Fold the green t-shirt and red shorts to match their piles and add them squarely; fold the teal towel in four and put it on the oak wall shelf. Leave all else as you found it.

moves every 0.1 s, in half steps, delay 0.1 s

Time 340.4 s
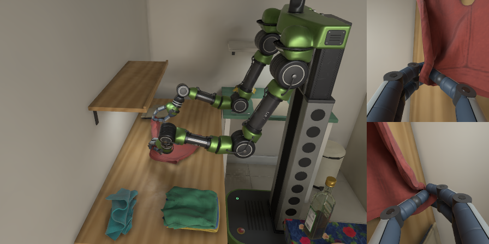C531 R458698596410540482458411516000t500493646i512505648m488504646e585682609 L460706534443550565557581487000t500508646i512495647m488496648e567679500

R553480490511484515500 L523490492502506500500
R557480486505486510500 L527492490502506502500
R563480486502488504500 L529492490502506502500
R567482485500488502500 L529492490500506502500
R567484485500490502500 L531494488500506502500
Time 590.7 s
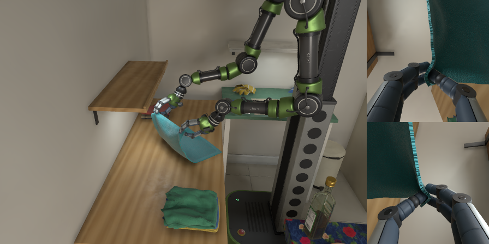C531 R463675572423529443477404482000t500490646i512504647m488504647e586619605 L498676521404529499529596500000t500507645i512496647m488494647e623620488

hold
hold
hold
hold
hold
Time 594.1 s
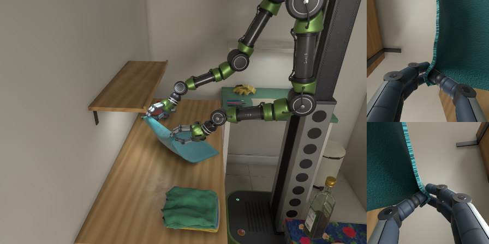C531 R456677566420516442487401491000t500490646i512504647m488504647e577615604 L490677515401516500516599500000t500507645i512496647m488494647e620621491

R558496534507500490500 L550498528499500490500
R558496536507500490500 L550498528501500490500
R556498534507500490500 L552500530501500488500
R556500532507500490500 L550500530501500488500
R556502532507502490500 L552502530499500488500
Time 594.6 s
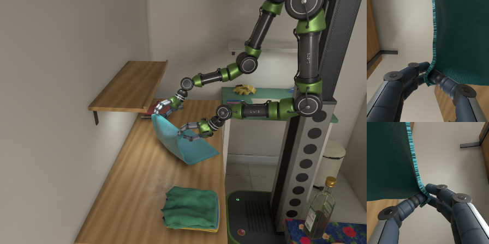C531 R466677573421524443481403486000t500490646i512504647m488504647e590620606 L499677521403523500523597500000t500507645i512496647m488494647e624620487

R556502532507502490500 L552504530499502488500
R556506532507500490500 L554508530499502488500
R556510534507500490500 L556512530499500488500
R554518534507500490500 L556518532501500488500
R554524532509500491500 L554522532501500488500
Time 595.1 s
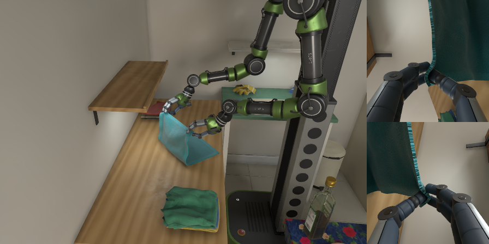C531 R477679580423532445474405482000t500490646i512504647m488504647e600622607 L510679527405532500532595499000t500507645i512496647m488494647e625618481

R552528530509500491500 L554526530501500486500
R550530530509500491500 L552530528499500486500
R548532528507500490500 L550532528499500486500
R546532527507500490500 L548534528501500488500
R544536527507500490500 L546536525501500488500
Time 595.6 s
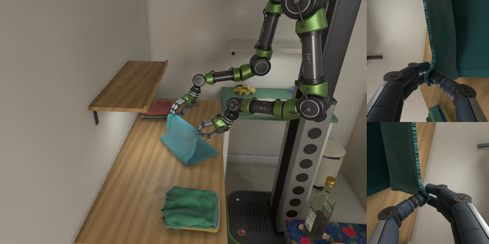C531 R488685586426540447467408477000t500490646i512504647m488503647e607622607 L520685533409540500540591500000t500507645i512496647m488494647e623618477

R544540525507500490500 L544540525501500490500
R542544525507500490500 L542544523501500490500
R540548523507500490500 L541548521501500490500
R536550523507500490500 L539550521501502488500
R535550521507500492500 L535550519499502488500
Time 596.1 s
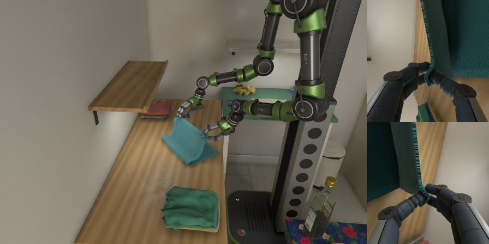C531 R496694591429548449461412472000t500490646i512504647m488503647e610623607 L529694538412547500547588500000t500507645i512496647m488494647e619619476

R533552518507500492500 L533552518499502488500
R531552518507500492500 L531552516499500488500
R527554516507500490500 L529554514501500488500
R525554516507500490500 L527554514501500490500
R519548511507500492500 L521548510501500492500
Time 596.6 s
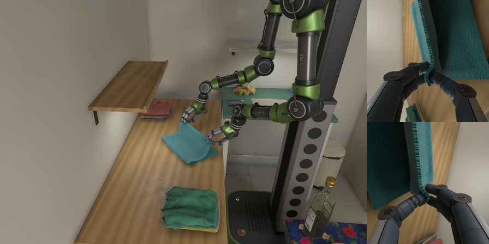C531 R502706595432554451456416469000t500490646i512504647m488503647e609623607 L535706541416554500554584500000t500507645i512496647m488494647e615620479

R515536509504500494500 L518538507500500494500
R510520505
L508510501500500496500
R502502500
L502500498
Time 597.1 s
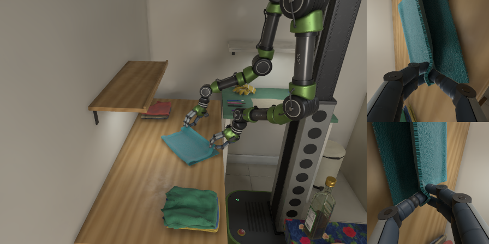C531 R505712596434557452453418467000t500490646i512504647m488503647e608622607 L538712543418557500557582500000t500507645i512496647m488494647e613621480

hold
hold
R494484496500500502500 L496486496500500504500
R489468491498500506500 L489470491500500506500
R479450486495500508500 L479452484499500510500
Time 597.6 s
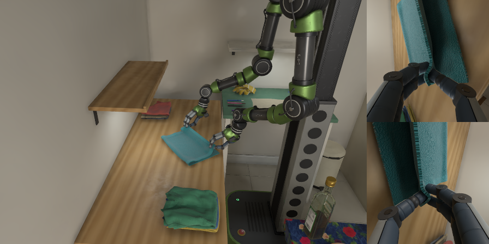C531 R504710596433556452454417467000t500490646i512504647m488503647e608622607 L537710542417556500556583500000t500507645i512496647m488494647e614620480

R471440482493500510500 L471440480501500512500
R466436477493500512500 L466436477501500514500
R460436475493500512500 L460436475501500514500
R458438473491500511500 L456436473499500516500
R452438470491500513500 L452438470499500516500
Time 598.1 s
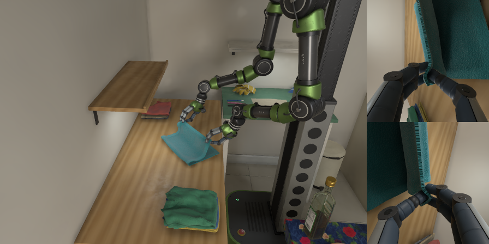C531 R497699592429550450460413471000t500490646i512504647m488503647e608622607 L530699538413550501550587500000t500507645i512496647m488494647e619619477

R450442468491500513500 L450442466499500516500
R446446466491500513500 L448446466499500516500
R444454466491500513500 L446452464499500516500
R444462464491500511500 L444460464499500516500
R440468464491500511500 L441468462501500516500
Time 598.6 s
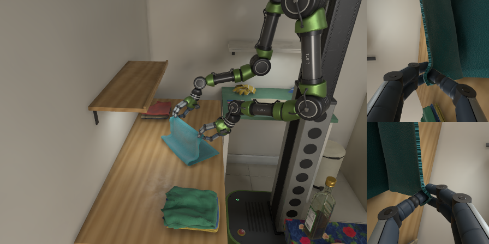C531 R486688585425540447468408476000t500490646i512504647m488503647e603622607 L519688532408540501540592500000t500507645i512496647m488494647e624618479

R441474462491500511500 L439476462501500516500
R437478459491500511500 L437480459501500514500
R437482459491500511500 L437482457499500514500
R433486457493500512500 L435486457499498514500
R435488459493500512500 L435490457499498514500
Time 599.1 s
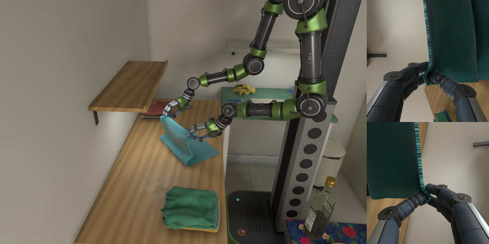C531 R473683577423531445475405482000t500490646i512504647m488504647e592620606 L505683524405531501531595500000t500507645i512496647m488494647e624619486

R442492464493500510500 L443492462499498512500
R458494473 L458494471499500508500
R487496491 L487498489
R514498507502500498500 L514498507500500498500
R539500521504500494500 L539500521500500494500
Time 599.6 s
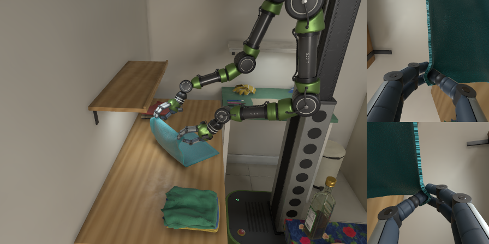C531 R463682571421525444480403485000t500490646i512504647m488504647e584618605 L496682518403525501525597500000t500507645i512496647m488494647e622620489

R552502530507500492500 L552500530501500490500
R558504534507500492500 L558504532501500490500
R560506536507500492500 L560506534499500488500
R558512534507500490500 L560512534499500488500
R558516534507500490500 L558516534499500488500
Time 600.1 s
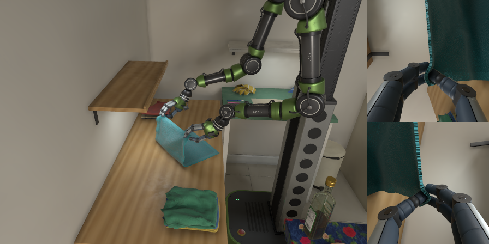C531 R474683577423532445474405481000t500490646i512504647m488504647e595621606 L506683524405531501531595500000t500507645i512496647m488494647e625619484

R556520534507500490500 L558522532501500488500
R556522534507500490500 L558524532501500488500
R556526534507500490500 L556526532501500488500
R554528534507500490500 L554528530499500488500
R552532532509500491500 L552532530499500488500
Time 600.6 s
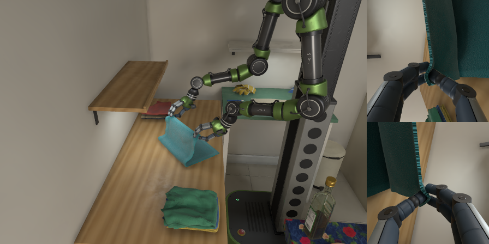C531 R485688584425540447468408477000t500490646i512504647m488503647e603622607 L518688531408539500539592500000t500507645i512496647m488494647e624618478

R548536530509500491500 L550536528501500488500
R546540527507500490500 L548540528501500488500
R546542527507500490500 L548542526501500488500
R546546527507500490500 L546544525501502488500
R544546525507500490500 L544548525501502488500
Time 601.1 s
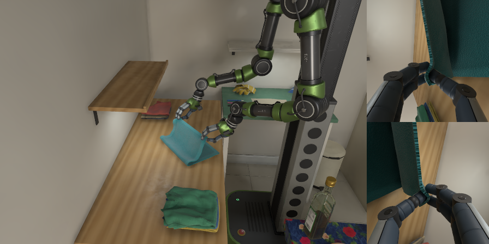C531 R495696590428548449461412472000t500490646i512504647m488503647e608622607 L528696536412547500547588500000t500507645i512496647m488494647e619619476

R540548525507500492500 L542550523501502488500
R538550523507500492500 L540550523499500488500
R536552523507500490500 L539552521499500488500
R534552523507500490500 L537552521499500490500
R529544518507500492500 L531546516501500490500
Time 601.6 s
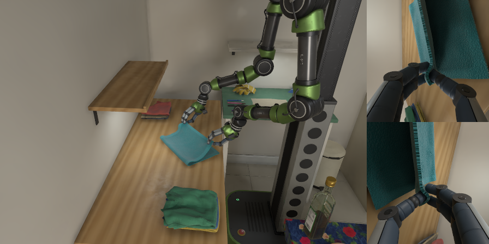C531 R503708596432555451455416468000t500490646i512504647m488503647e609623607 L537708542416554500554584500000t500507645i512496647m488494647e614620478

R521534514 L523534512
R514520507 L514520505
hold
hold
hold
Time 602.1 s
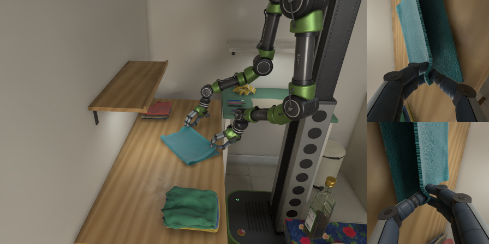C531 R506712597433557452454418466000t500490646i512504647m488503647e609623607 L539713543418557500557582500000t500507645i512496647m488494647e612621480

hold
R502502500504500494500 L502502498498500494500
R502506500507500488500 L504506498499500488500
R502508502511500483500 L504510500499500480500
R502512502515502481500 L504512500500500474500
R500514502518500479500 L504514500500500472500
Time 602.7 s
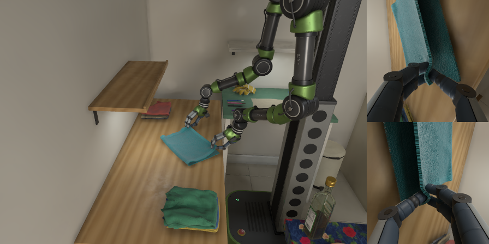C531 R507714598438564455448423463000t500490646i512504647m488503647e607622607 L540714543423564500564577500000t500507645i512496647m488494647e613621482

R502516500518500477500 L504514498500500470500
R502514500518500475500 L506516498500502470500
R502514500518500475500 L506516498500502472500
R502512500516500479500 L506514498500500476500
R500508502511500485500 L504510498499500482500
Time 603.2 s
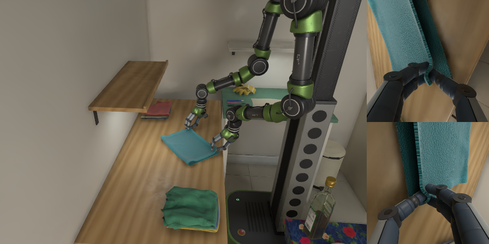C531 R507718598448577463437437455000t500490646i512504647m488503647e600622607 L540718544436577501577564499000t500507645i512495647m488494647e612622486

L504506496499500488500
hold
hold
hold
hold
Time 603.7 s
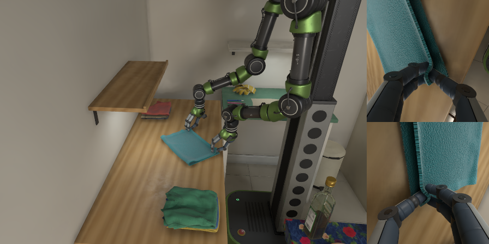C531 R507719598453581466434442453000t500490646i512504647m488503647e598621607 L541719544442581500581559499000t500507645i512495647m488494647e611622488

R500500500
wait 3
L504502498
R500500502
hold
L502500496
hold
hold
R500500500
hold
hold
R506500500 L510500497
R512500499 L516500495
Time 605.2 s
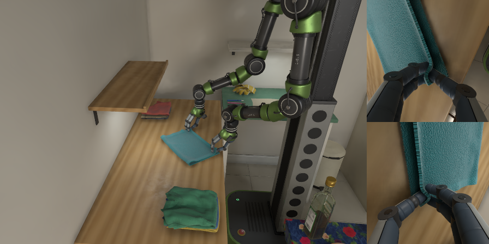C531 R507719598453581466434442453000t500490646i512504647m488503647e598621607 L541719544442581500581558499000t500507645i512495647m488494647e611622488

R522500500 L525500494
R528500498 L529500494
R534498498 L534500494
R536500497 L539500493
R538500497 L541500493
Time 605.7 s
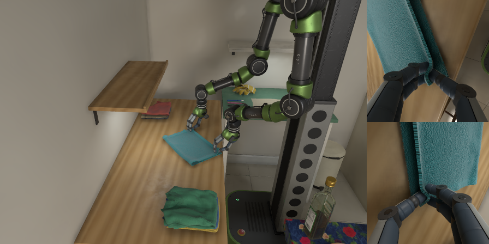C531 R512719597452581466434441453000t500490646i512504647m488503647e603622607 L546719543441581500581559499000t500507645i512495647m488494647e612621485

R538500497 L539500493
R536500499 L539500493
R534500498 L537500493
R528500498 L532500494
R524500498 L527500494
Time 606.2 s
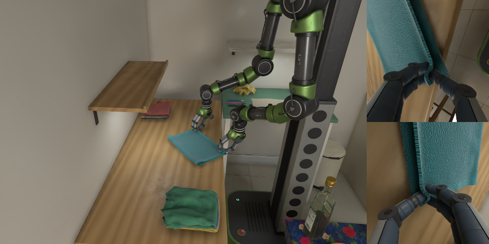C531 R519719597452581466434441453000t500490646i512504647m488503647e610623607 L552719542441581500581559499000t500507645i512495647m488494647e614621481

hold
R508500501
hold
hold
R504498502498500504500t500525486i500480490m500481489 L506500496500500506500t500476486i500519490
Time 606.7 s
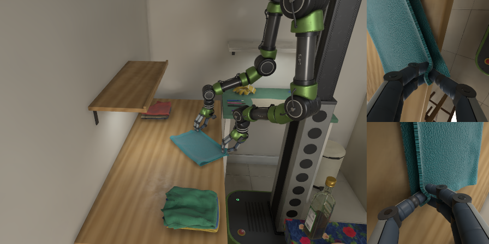C531 R521719596452581466434441453000t500490646i512504647m488503647e612623607 L554719542441581500581559499000t500507645i512495647m488494647e614620479

R506496502493500510500t500517490i500488493m500489493 L506498496499500512500t500484491i500511494m500513493
R506492504489500517500t500502497i500504498m500504498 L508496497501500520500t500501497i500496498m500497497
R506490504484502523500t500490500i500515500m500515500 L508494497500500526500t500513500i500486500m500487499
R506488504482502527500t500488500i500516500m500517500 L510492499500502532500t500515501i500485500m500486500
R508490503482502527500t500487501i500514501m500516501 L508492499500502532500t500514502i500487500m500487501
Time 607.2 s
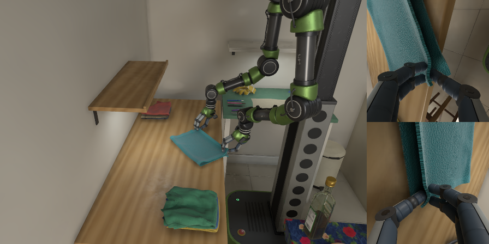C531 R522718597444572460441431458013t500484645i512515646m488514646e617622606 L555718542431572500572569499014t500516645i512485646m488485646e613620476

R506490502484500523500t500494500i500506500m500507500 L506492500500502528500t500506501i500494501m500494501
R504494502489500517500t500497500m500502500 L504494500503500520500t500501500i500499500
R502496502t500498501i500499500m500499500 L502496502501500512500
R502498500t500499500 Lm500501500
Rt500501500
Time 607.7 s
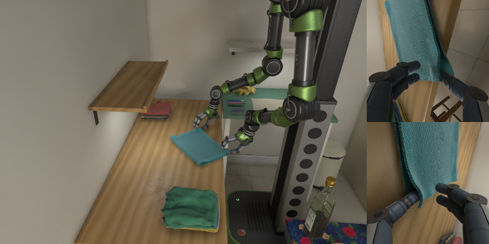C531 R522716597436562455449422464026t500477645i512520646m488521646e621622605 L556717542422562501562578499025t500522645i512480646m488479647e610619474

hold
hold
R515500511498500502500t500493500i500508500m500508500 L518498497t500506500i500494500m500494500
R528498522 L534498496500500502500
R546498533 L549496493
R556494534t500494501m500503500 L549494491500502502500
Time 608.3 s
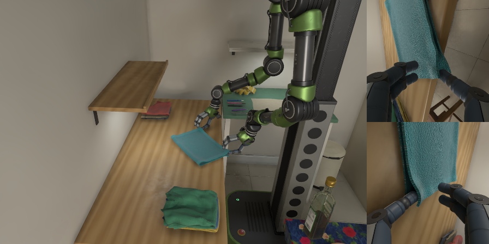C531 R525716600435561454450421465036t500474645i512527646m488527647e624622604 L560717541421562501562579499035t500527645i512475646m488475647e608619472

R561488520500502500500 L529490482500510498500
R558480504500506500500t500495501 L504482474500518494500
R555468486500510500500 L475472458501526492500
R552458476500510500500 L458464445499530492500
R550458472500510500500t500501500 L450466436498532494500
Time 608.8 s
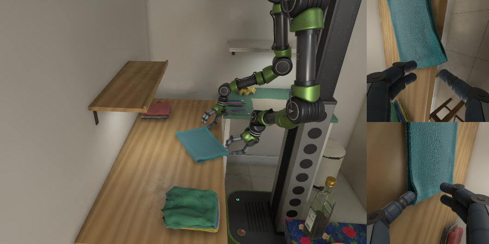C531 R537711601434561457448421467042t500469646i512528646m488528647e637619600 L560713536424565511564576491037t500527645i512474646m488474647e614616463

R548466469500510500500 L450472438498532494500
R549480465500512500500 L452482442500532496500
R549490459500512500500 L452490444500534498500
R551498454500514500500 L452496446500536500500
R554502448500514498500 L452498444498536502500
